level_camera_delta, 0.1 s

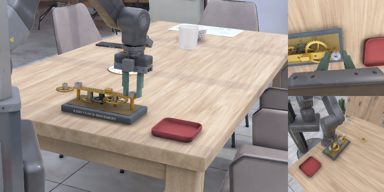R -19 456 1426, 0 100 0, 90 0 -43, 35. Base. Camera 1301, 1 31 95, 100 -4 0

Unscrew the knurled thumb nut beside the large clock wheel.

R500500500500500500477 B500500500
